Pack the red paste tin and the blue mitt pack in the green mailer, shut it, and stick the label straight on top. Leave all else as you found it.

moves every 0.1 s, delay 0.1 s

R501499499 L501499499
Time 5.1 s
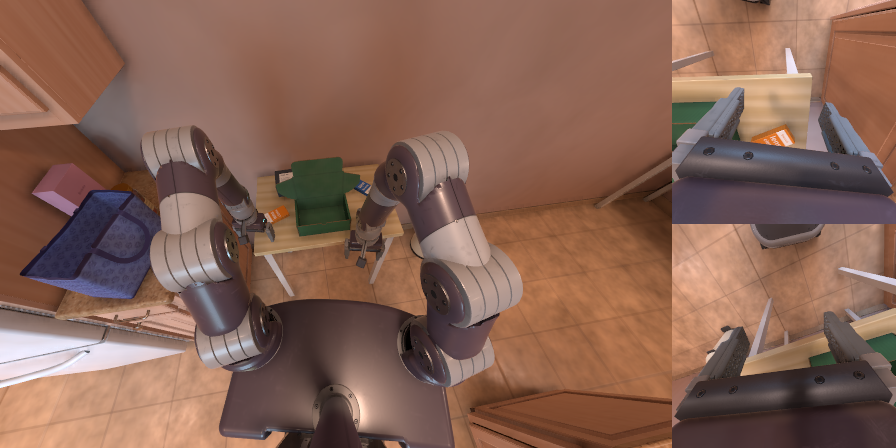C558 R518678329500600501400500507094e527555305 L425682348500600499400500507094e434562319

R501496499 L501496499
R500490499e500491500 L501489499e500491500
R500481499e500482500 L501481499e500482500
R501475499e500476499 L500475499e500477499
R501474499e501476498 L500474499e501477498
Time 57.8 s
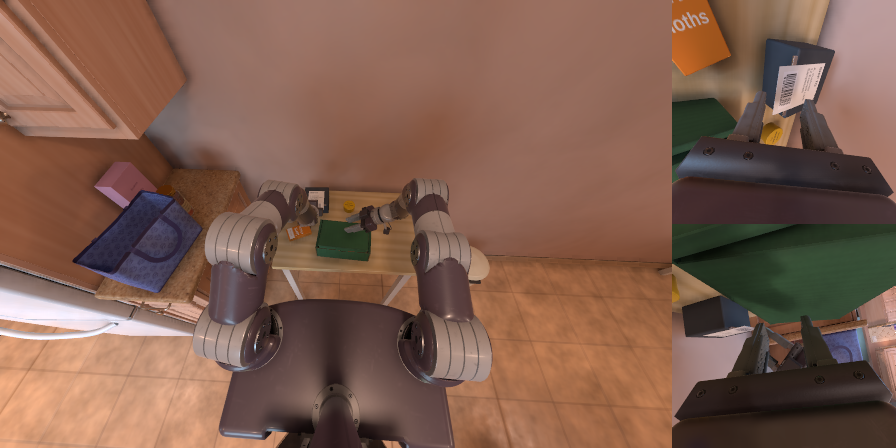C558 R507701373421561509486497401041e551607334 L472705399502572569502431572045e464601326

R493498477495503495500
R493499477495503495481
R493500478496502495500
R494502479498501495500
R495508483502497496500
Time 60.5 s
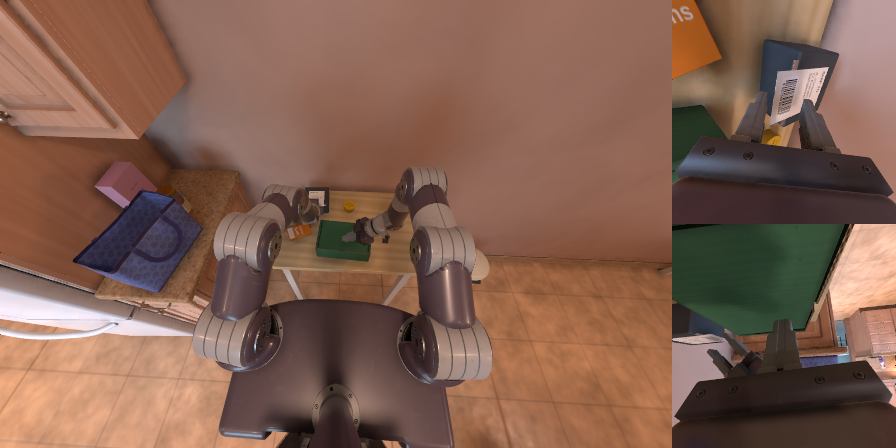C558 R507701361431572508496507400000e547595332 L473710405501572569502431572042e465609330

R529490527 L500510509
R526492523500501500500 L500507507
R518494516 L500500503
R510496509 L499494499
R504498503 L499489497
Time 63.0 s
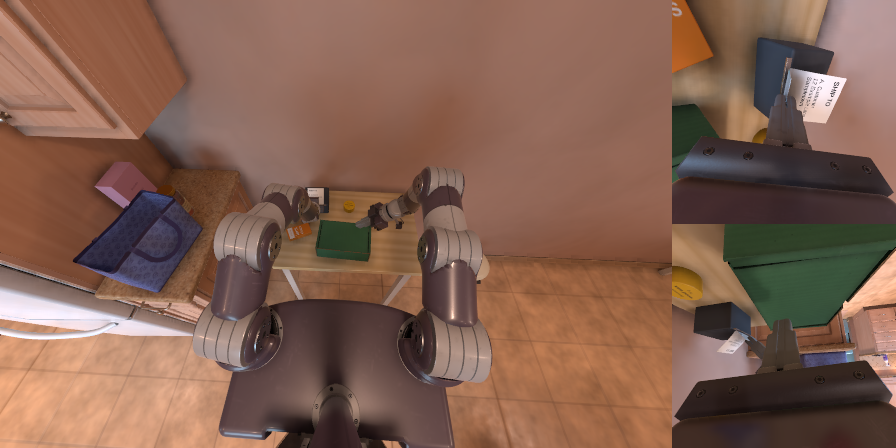C558 R519697373431572508495507400000e555596332 L473707405501571571502429571000e465606329

L500480495512500500500
L502474491516501500500
L509472482517502499500
L518475474515503499500
L528482466511504500500
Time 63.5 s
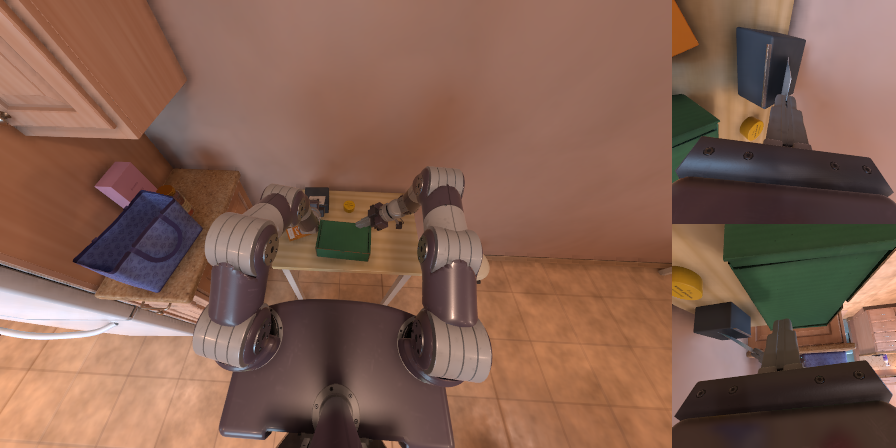C558 R519697373431572508495507400000e555596333 L476695398504551586502414551000e467601323

L535489460507505500500
L536494457505505500500
L534497458504504500500
L530499459503503499500
L528501460503501499500
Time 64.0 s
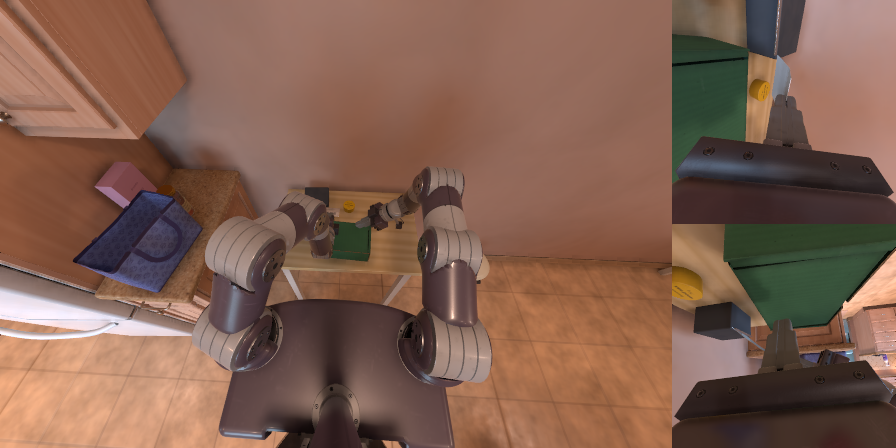C558 R519697373431572508495507400000e555596333 L492692379510544589505410544000e478599315

L527502461503500500500
L525503464503500500500
L519502472
L512501481502501499500
L506500491
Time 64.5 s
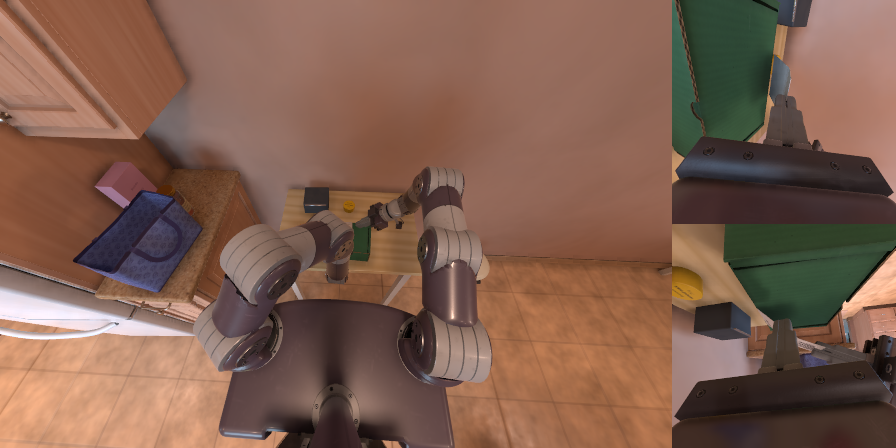C558 R519697373431572508495507400000e554596333 L504693361511539591505408539000e492602303

hold
L499499499500500500500
L499499499
hold
hold
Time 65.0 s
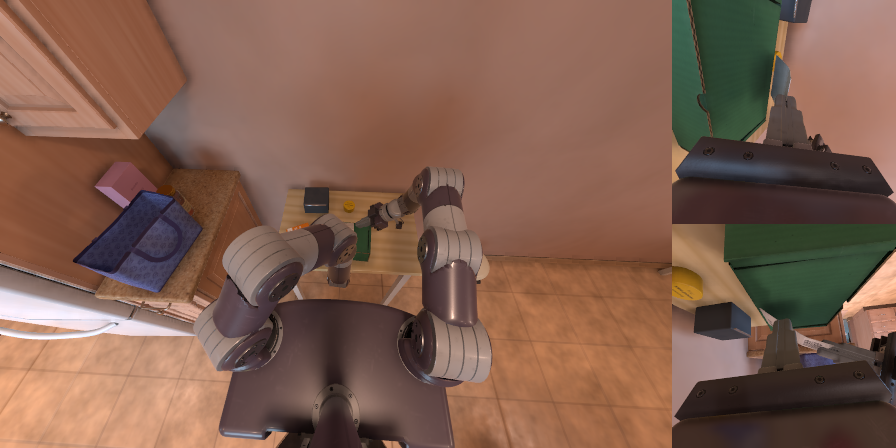C558 R519697373431572508495507400000e555596333 L505693360511539591505408539000e493602302

hold
hold
L499500498
hold
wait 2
L499503497
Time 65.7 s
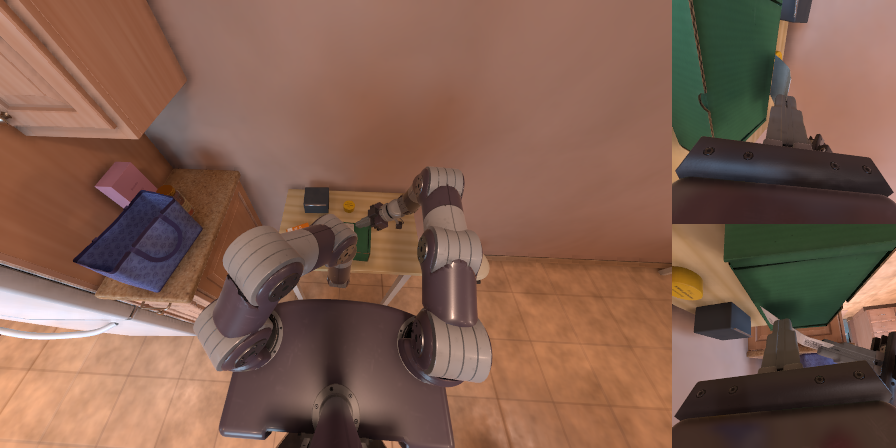C558 R519697373431572508495507400000e555596333 L505693360511539591505408539000e493602302

R498500499 L499508495
R495501500 L499514493
R489502501 L499517492
R481505503 L498518492
R474508505 L498517492500501500500
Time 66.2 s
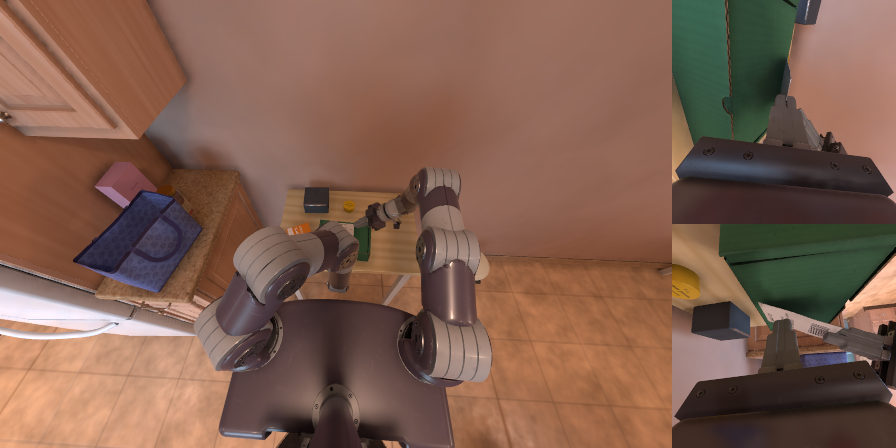C558 R516698374431572508495507400000e553597333 L504700358511539591505408539000e494608301

R474510504500501500500 L499514493
R477511503 L499510495
R484512502 L499505497
R489512501
R494510500
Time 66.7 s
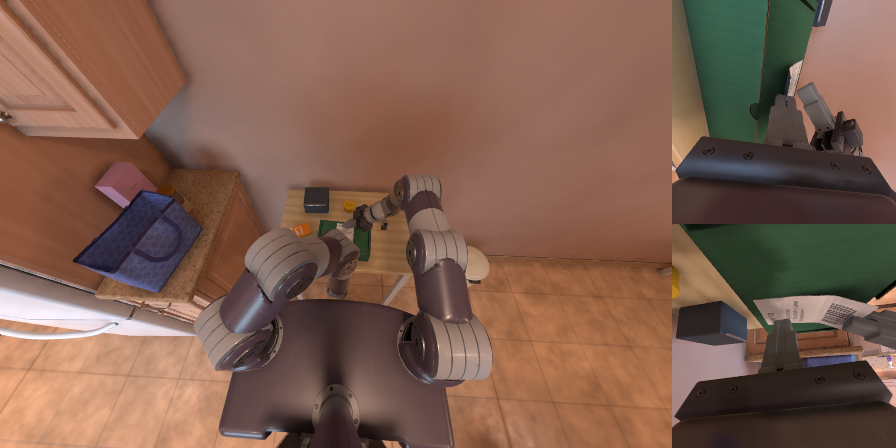C558 R505705376431572509494506400000e545603334 L504706355512539591505408539000e495614300

R498507499
R500504499
hold
hold
hold
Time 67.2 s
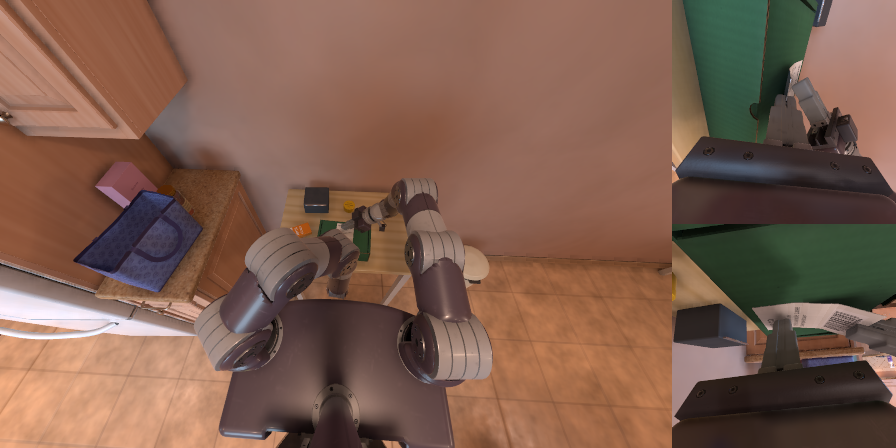C558 R504707376431571509494507400000e545606335 L504706356512539591505408538000e495615301

L500498498500500500514
L500497498
L499495493
L497493488
L494489480
